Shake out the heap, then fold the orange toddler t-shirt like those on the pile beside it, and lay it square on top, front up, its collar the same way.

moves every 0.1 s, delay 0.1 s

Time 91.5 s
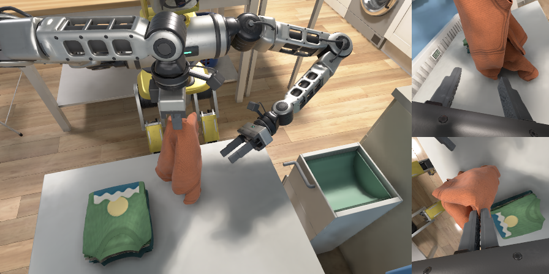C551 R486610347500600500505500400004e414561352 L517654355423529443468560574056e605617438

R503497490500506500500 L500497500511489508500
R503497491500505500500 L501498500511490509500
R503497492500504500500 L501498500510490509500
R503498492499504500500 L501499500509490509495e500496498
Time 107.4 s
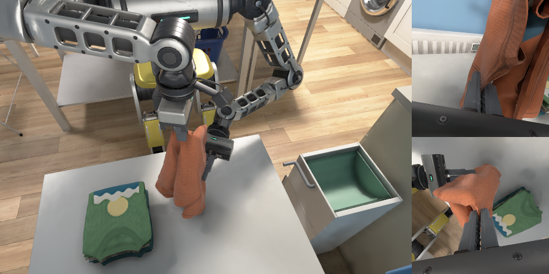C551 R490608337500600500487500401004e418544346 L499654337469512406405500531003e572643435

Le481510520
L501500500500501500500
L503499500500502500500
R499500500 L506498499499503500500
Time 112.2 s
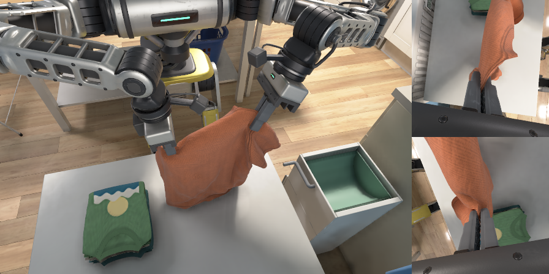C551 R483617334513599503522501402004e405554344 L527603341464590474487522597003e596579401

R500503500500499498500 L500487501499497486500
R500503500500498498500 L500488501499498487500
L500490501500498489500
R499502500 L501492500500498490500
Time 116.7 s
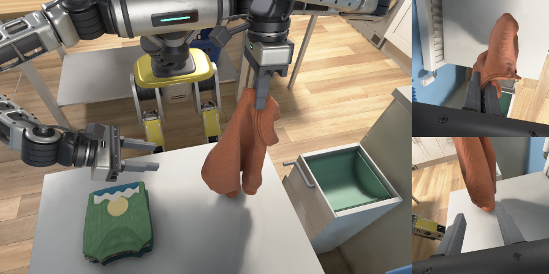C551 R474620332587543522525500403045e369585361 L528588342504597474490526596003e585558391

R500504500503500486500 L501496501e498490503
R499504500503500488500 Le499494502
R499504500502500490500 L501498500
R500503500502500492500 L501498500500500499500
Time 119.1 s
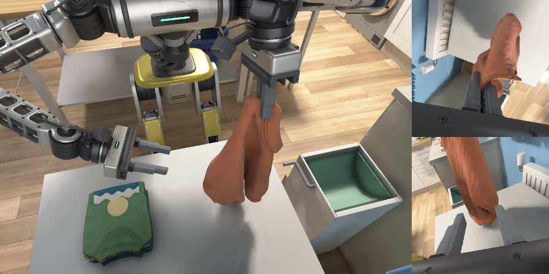C551 R481625333595531497496501400045e366590365 L529586332510597476469526591003e579553388

R512502501499514503500 L501498486500491501500
R512501502499515501500 L501498486499491500500
R511501501499515500500e520467479 L501499485499491500500
R509502500499515500500e521479481 L501498485499491501500
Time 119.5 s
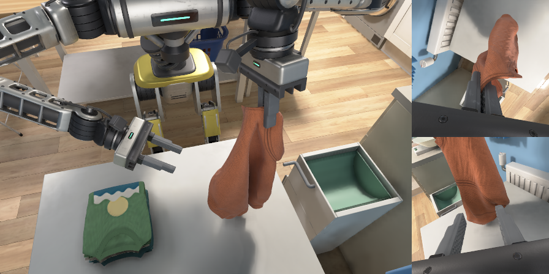C551 R487626334591534477476500403045e371579359 L530585326512597477457526586003e575552385

R509503500498515500500e521493482 L501498486499491501500
R510502500498515499500e520505483 L500498487499491501500
R510502501498515498500e521513483 L500499488499492500500
R510501501497514496500e522516483 L501499488499492500500
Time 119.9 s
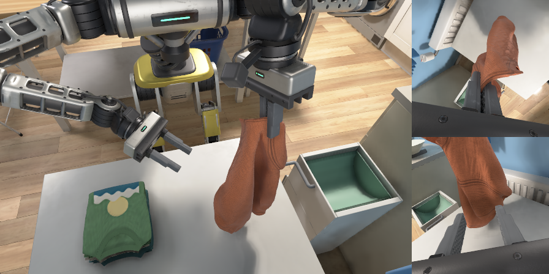C551 R491626334584532457455498411045e379575352 L530584320514596478446526580003e571551382

R510500501497513495500e524520485 L501499489499493501500
R509500501497512495500e524519486 L500499490500494501500
R508500501497511495500e524519488 L500498492500495500500
R507499501497510495500 L500498493499495500500
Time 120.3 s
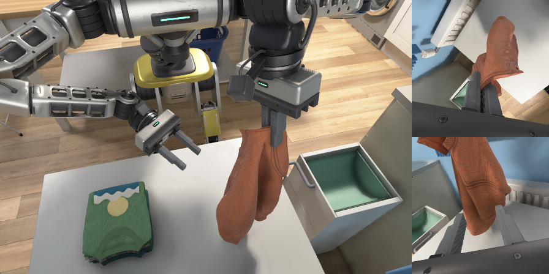C551 R495627335577524441440498420045e390582345 L530584316515597479438526574003e568551380

R507499501497510495500 L501499495499496500500
R507500501496508495500 L500500497
R506500501497507496500 L500500499
R504500501498505496500
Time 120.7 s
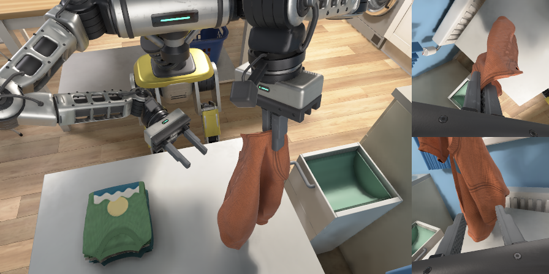C551 R498627335570516430430499429045e399591342 L530583314516596479435527571003e565551379

R503499501498504497500
R502500501
R501500501
hold
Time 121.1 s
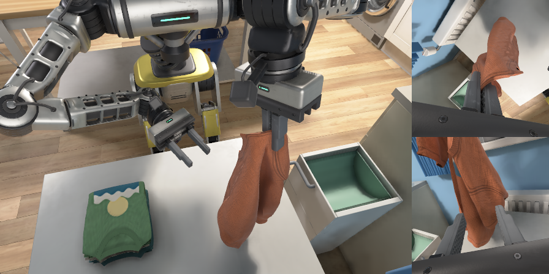C551 R499627336567513427426500433045e404595341 L530583314516596479435527571003e565551379

hold
hold
hold
hold
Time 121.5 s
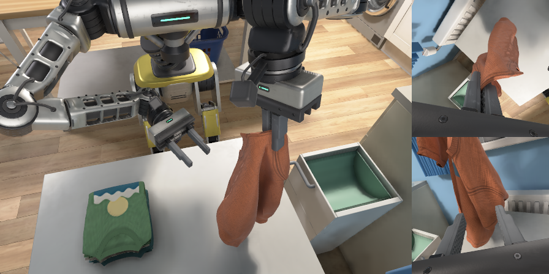C551 R499626336567513427426500433045e404595341 L530583314516596479435527571003e565551379

hold
hold
hold
hold
R502500499500502500500
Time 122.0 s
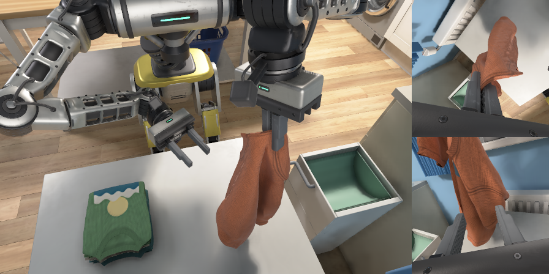C551 R499626336567513427426500432045e404595341 L530583314516596479435527571003e565551379

R504500499500503500500
R507500498501506501500
R509499497501508501500
R512499497501510501500
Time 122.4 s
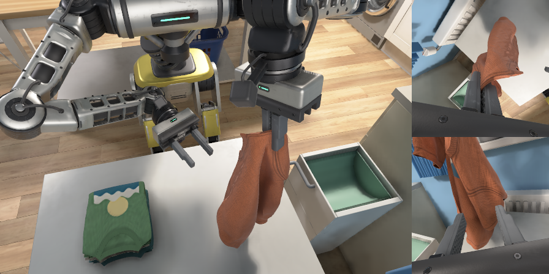C551 R501626335562514423422500437045e408597341 L530583314516596479435527571003e565551379

R513499496501512501500
R514499495500513500500
R515498494499514500500
R515498494499514499500
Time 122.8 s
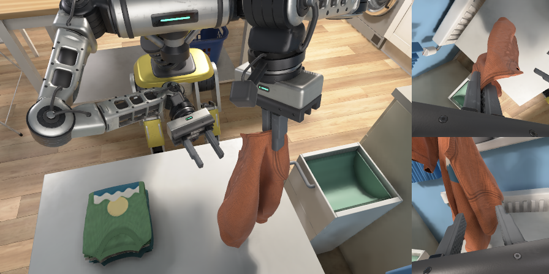C551 R507626333547514413412500452045e421602340 L530583314516596479435527571003e565551379

R514498494498513499500
R512498494497512499500
R510498494497511499500
R508498493498510499500
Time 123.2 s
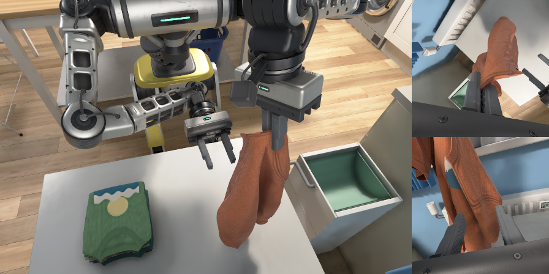C551 R513625330530511405405500470045e435607343 L530583314516596479435527571003e565551379

R506499492499508499500
R503499490499506499500
R502500488499504500500
R502500487500503500500
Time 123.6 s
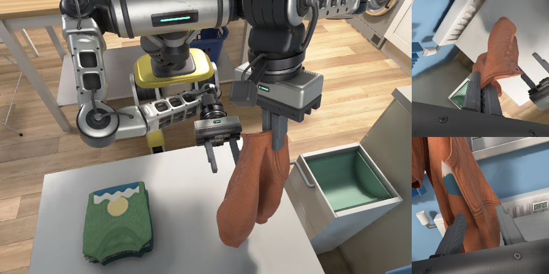C551 R515624326519509402402500481045e442609345 L530583314516596479435527571003e565551379

R502500486500503500500
R501501485500504500500
R501501485500503500500
R502501486500502500500
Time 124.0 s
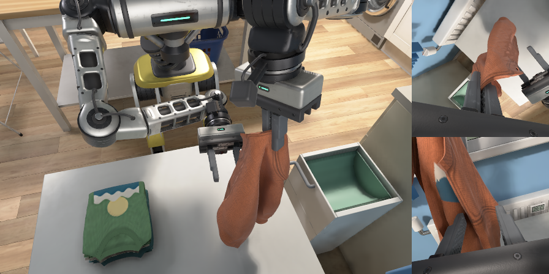C551 R515625320514508401401500486045e443608345 L530583314516596479435527571003e565551379

R501500488500502500500
R501500492500502500500
R501500495
hold
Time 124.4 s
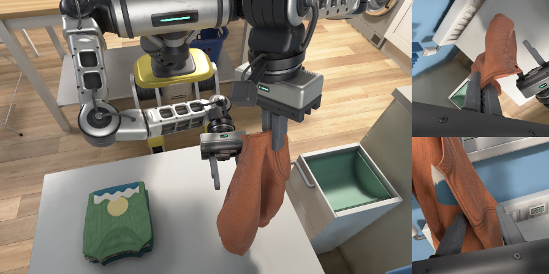C551 R516625316511508401401500489045e443608345 L530583314516596479435527571003e565551379

R500500499
hold
hold
hold
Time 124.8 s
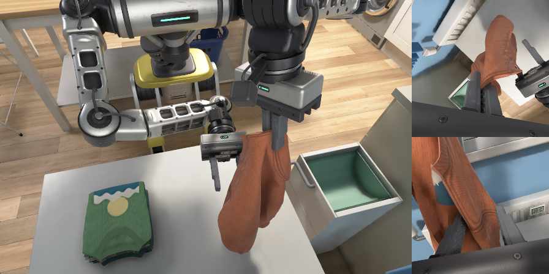C551 R516625315511508401401500489045e443608345 L530583314516596479435527571003e565551379

hold
hold
hold
hold
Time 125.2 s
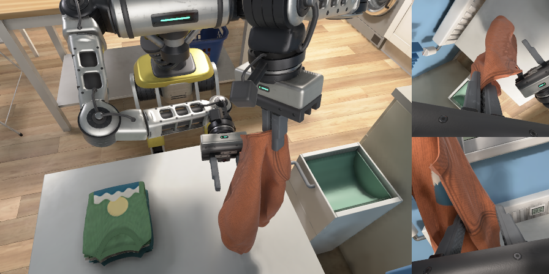C551 R516625315511508401401500489045e443608345 L530583314516596479435527571003e565551379

hold
hold
hold
hold
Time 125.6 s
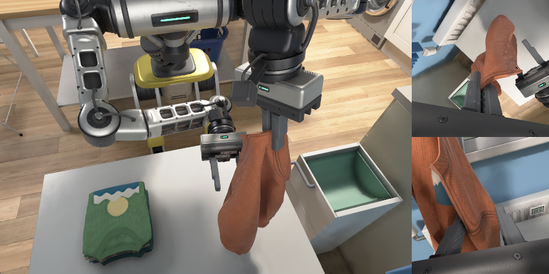C551 R516625315511508401401500489045e443608345 L530583314516596479435527571003e565551379

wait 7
R500500500500500500477
hold
hold
hold
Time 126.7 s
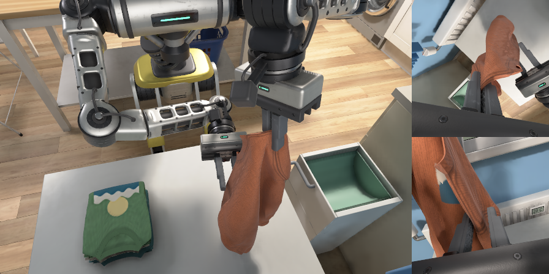C551 R516625315511508401401500489022e443608345 L530583314516596479435527571003e565551379

R500500500500500500490
R500500500500500500478
hold
hold
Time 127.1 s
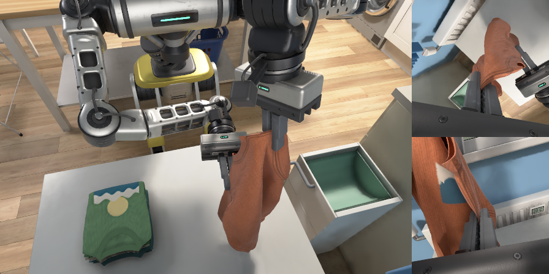C551 R516625315511508401401500489002e443608345 L530583314516596479435527571003e565551379

hold
hold
hold
hold
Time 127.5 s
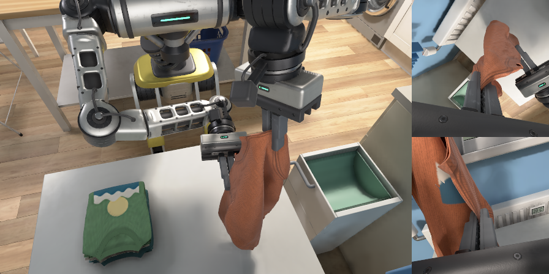C551 R516625315511508401401500489002e443608345 L530583314516596479435527571003e565551379

hold
hold
hold
hold
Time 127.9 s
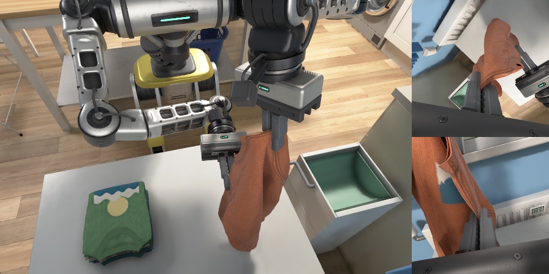C551 R516625315511508401401500489002e443608345 L530583314516596479435527571003e565551379

hold
hold
hold
hold
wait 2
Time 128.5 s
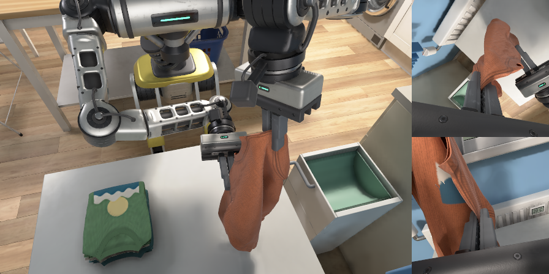C551 R516625315511508401401500489002e443608345 L530583314516596479435527571003e565551379

hold
hold
R500500500501498499500
R499500501501496499500e494494496
R498499502502494498500 L501500501500501500500
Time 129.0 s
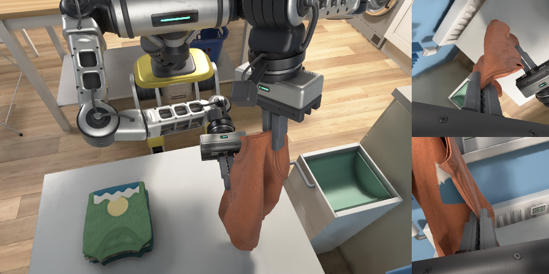C551 R516625315513509401401501487002e443608345 L530583314516596479435527571003e565551379

R497498502502491497500 L501500502500502500500
R496497502502488495500 L502500503500502500500
R496497503501486494500 L501499503500502500500
R496496503500484494500 L502499503500503500500
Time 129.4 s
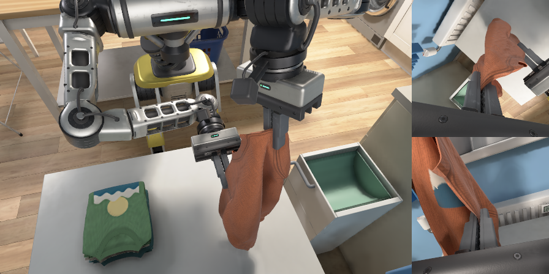C551 R515624316528511404404507473002e436605342 L531583315516596478437527573003e567551380

R495495504500484495500 L503499503500503500500
R494494504499484495500 L503500504500503500500
R494495504497484495500 L503500505501504500500
R495494504496486495500 L503500505501504499500
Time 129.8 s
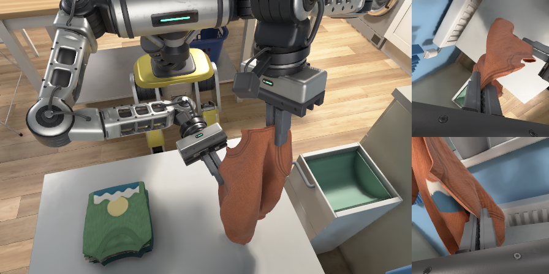C551 R512622318550507414414514451002e422602340 L532583316515596477440527576003e569551381

R495494504496487496500 L503500505500504499500
R495494503496489498500 L504499505500504500500
R495495503497489499500 L504499505500504500500
R496494503497489499500 L504500505500504500500e507497506
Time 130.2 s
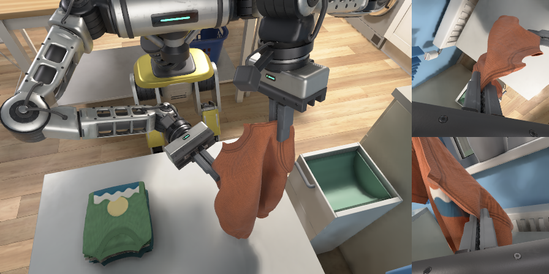C551 R510620320565499424425514436002e410599341 L534583318514596477445527579003e571552382

R495494503498488499500 L504500505500505499500
R495493503498488500500 L504499506500505499500
R495493503498488501500 L504499506500505500500
R496493503498488502500 L504499506500504500500
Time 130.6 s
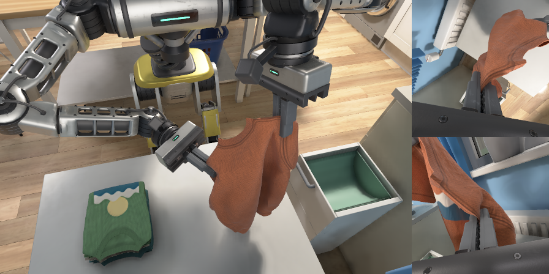C551 R508617321577497436437512423002e401594342 L535583321514596476451528583003e574551385

R495493503498488502500 L504500505500504499500
R495493503499489503500 L503500505500504499500
R495492503498489505500 L503500505500504500500
R496492503497490506500 L504500505500504500500
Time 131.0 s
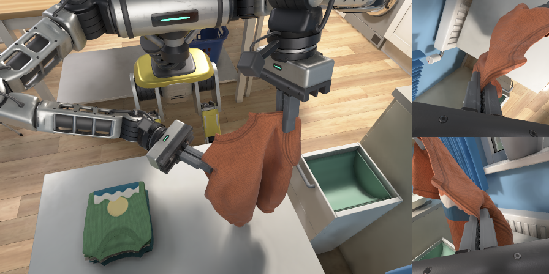C551 R506614322587499450450508414002e392589345 L537583323513596475457528586003e577551387

R496493502497491508500e489478504 L504500505500504500500
R495492502497492510500e491476504 L504500505500504500500
R495491502497491511500e490475506 L504500506499503499500
R496491502497490511500 L503500506499503499500
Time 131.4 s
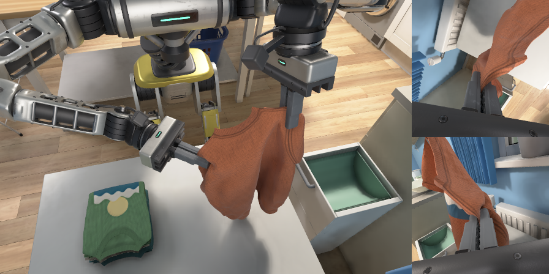C551 R504610323592508462462499408002e387581347 L538583325511596474462528588003e580552389

R496491502497489511500 L504499505499504500500
R496490502497488511500 L504499505500504500500
R496489503497487510500 L504500506500503499500
R495488503497487509500 L504500506499503499500
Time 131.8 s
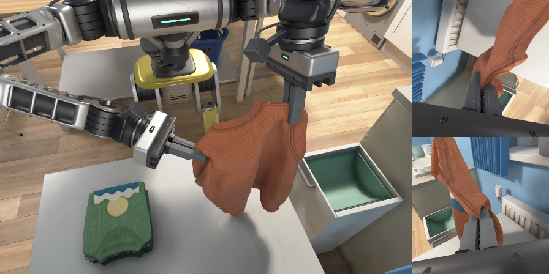C551 R502606324595522477479489403002e383572350 L540583328511596473466529589003e582553391

R495488503498488507500 L505500506499504500500
R497488503498489506500 L505500506499504500500
R497489503498491505500 L505500506499504499500
R497489502497493504500 L504500506499504499500e507498507
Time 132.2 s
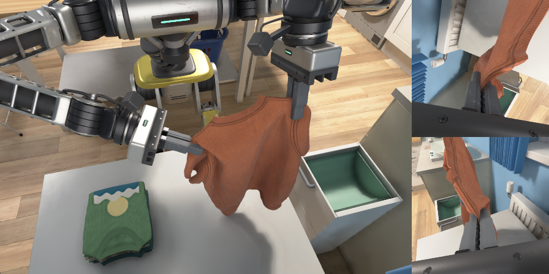C551 R500601325595531492496484401002e381572351 L542583330510595470471531591003e585554394

R498489502497494505500 L504499506499503500500
R498489502497495507500 L504500506499503500500
R498490502497496510500 L505501506500503499500
R497490501497496512500 L504500506500503499500
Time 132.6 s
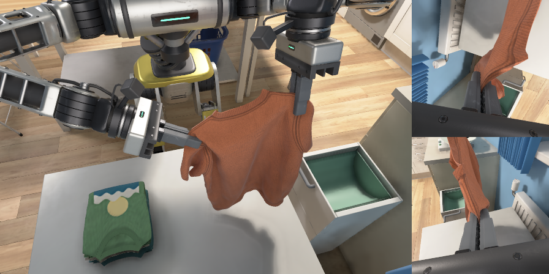C551 R499597326592539498506480402002e381569352 L544583333509594469476533591003e588554397

R497491501496496514500 L504499506499503500500
R497491501496497515500 L504499505499503500500
R497491501496498515500 L504500505499502499500
R496492500497498516500 L503500505500502499500
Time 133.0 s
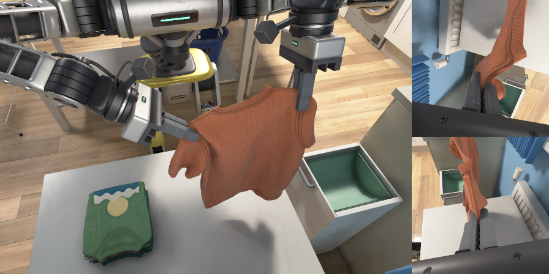C551 R498593326582557499515477404002e385558352 L545583335509594467480534592003e590555399

R496493500497499516500 L503500504500502500500
R496493500497499515500 L503500503500502500500
R497494501497500514500 L502500503
R497494500497501513500 L502500503500501499500
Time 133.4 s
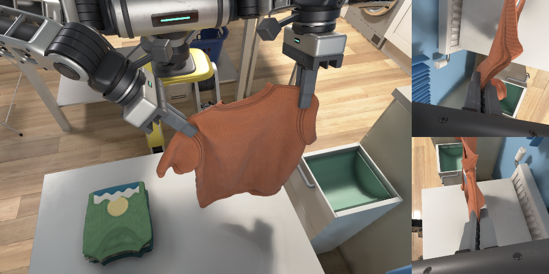C551 R496589326567574497522477405002e391547353 L547583337508594467483534592003e592556401

R498495500496502513500 L502500503
R498495500495502514500e520475508 L502500503500501500500
R498495501495503515500 L502500503500501500500
R498494501494504515500 L502500503500501500500
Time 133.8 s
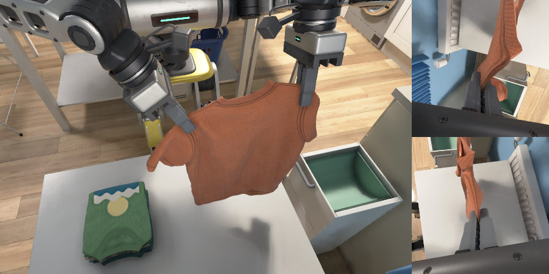C551 R495587326551585490524475406002e398538356 L547583338508594467484534593003e592556402

R498495500494504515500 L501500503500501499500
R498495499494504515500 L501500503
R499495500493504514500 L502500502500501500500
R499495500493504513500 L502500502500501500500
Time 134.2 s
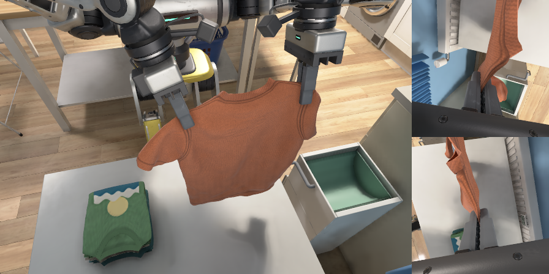C551 R494585326530593480524472407002e408529360 L548583339509594467485534593003e593556403

R499495500494504512500 L501500502
R499496500495504510500
R499497500495503508500 L501499501500501500500
R500498500496502506500
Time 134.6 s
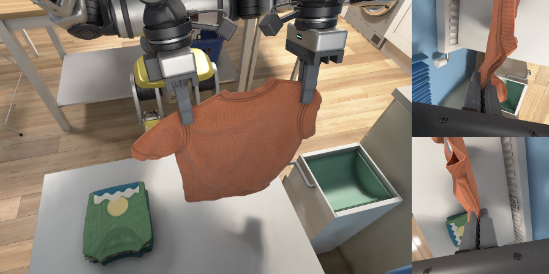C551 R494583326514594470523468408002e417523364 L548583340508594467486534593003e593557404

R500499500497501504500
R500499500
hold
hold
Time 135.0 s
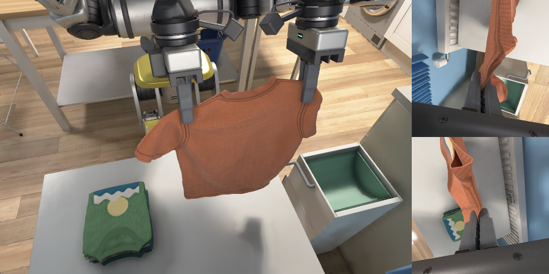C551 R494583326509594467523466409002e421521366 L549583340508594467487534593003e594557404

hold
hold
L500500501
hold
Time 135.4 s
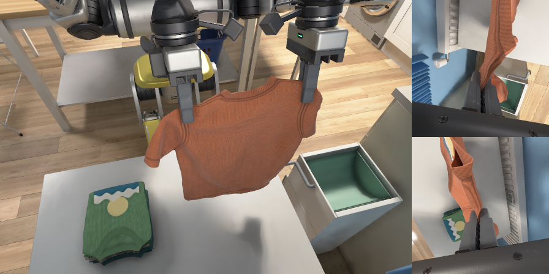C551 R494583326509594467524466409002e421521366 L549583340508594467487534593003e594557404

hold
hold
hold
hold
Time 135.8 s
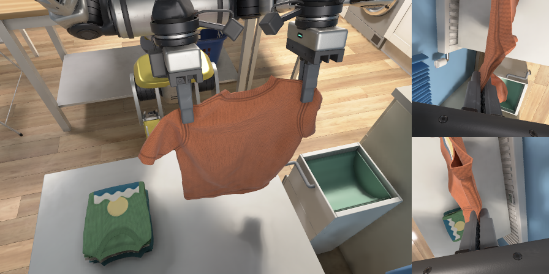C551 R494583326509594467524466409002e421521366 L549583340508594467487534593003e594557405

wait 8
R501481493496500499500e501494507 L502481493496500499500
R502461485492500498500e501491511 L503461485492500498500
R503452481489500498500e502491512 L504452481489500497500
R504465483490500498500 L504465483490500497500
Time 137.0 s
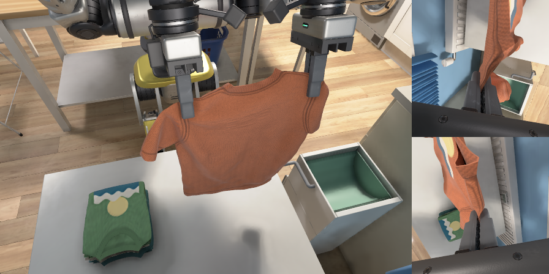C551 R495575323510592462523461411002e421519368 L549575337509592461487540591003e592553404

R500522502505500501500 L500521501505500501500
R495574521519500505500e502518476 L495574521520500505500e511526499
R495567519517500505500e503516480 L496567520518500504500
R499518506506500501500e502504494 L499519506505500501500
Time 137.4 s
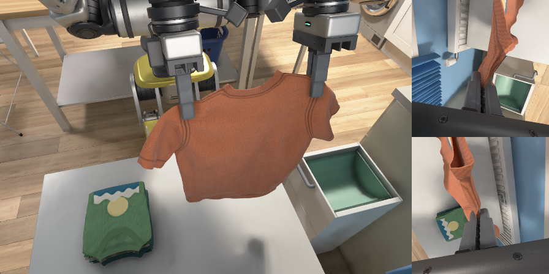C551 R494581324508594467523466409002e422522365 L549581338508594467487534593003e592556403

R504453483489500497500e500489513 L503454483488500497500
R508415465477500494500e502483523 L507414465477500495500
R506433473482500496500 L506433474482500496500
R501482492494500499500 L503482493495500499500
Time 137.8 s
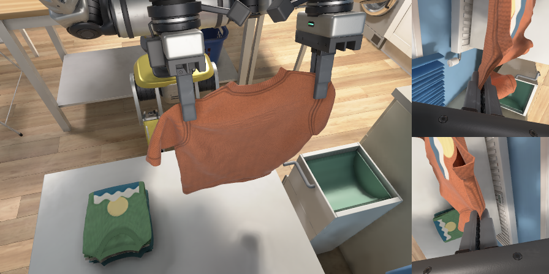C551 R496569318511590458522456413002e423519368 L550569332511590457488544589003e590551402

R498546513511500503500 L498546513512500503500
R494585527523500506500e500518475 L494586527523500505500e514530500
R495567522518500505500 L495567522518500504500
R498517507505500501500 L499517507505500501500
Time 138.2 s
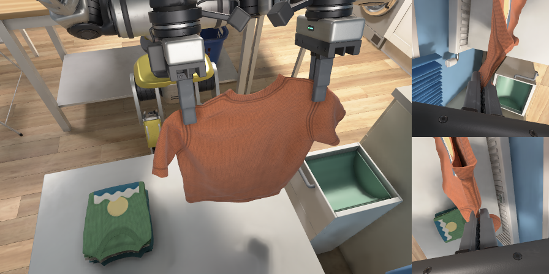C551 R495581322508594467524466409002e423522364 L550582335508594467487534593003e592556402

R503454484488500497500 L504453483487500497500
R507414466477500494500e502483523 L508414466477500495500
R506432474482500496500e504487518 L506432474482500496500
R502482492495500499500e502496505 L502482492495500498500
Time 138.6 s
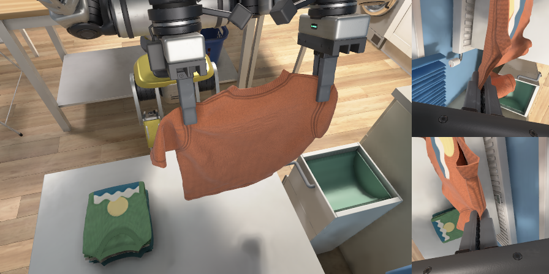C551 R496569316511590457522456413002e423520367 L551569330511590457487544589003e590552401

R498547511512500503500e500509487 L498546511512501502500e507514500
R494586524523500505500e501520474 L494586525523500505500e513529500
R495567520518500504500 L495567521518500505500
R498524507 L498524507506500502500
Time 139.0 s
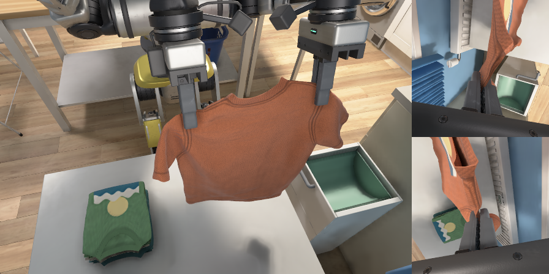C551 R496582319509594467523466409002e424523363 L550582333509594467487534593003e591556401

R502494492497500500500 L502493491497500499500
R505486479493500499500 L505486479494500498500
R506488476495500499500 L506488476495500499500
R504492481 L505492481
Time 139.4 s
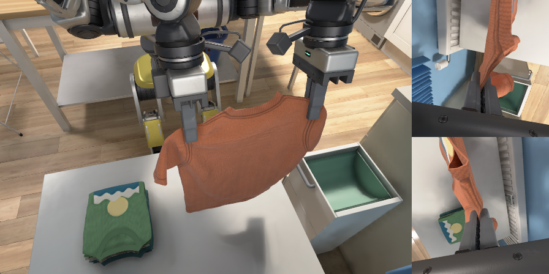C551 R496585317508595468523467408002e425525361 L551585331508594468487533594003e591557400

R502495490 L502495489
R501498497
hold
R500500500
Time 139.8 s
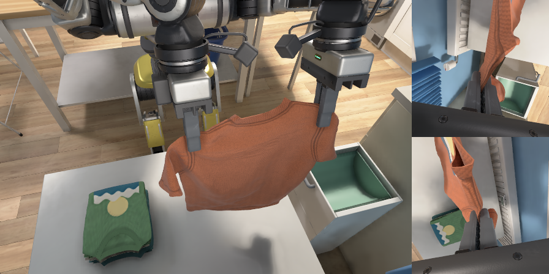C551 R497583312508594467523466409002e427526360 L552583326508594467487534593003e589557397

hold
hold
hold
hold
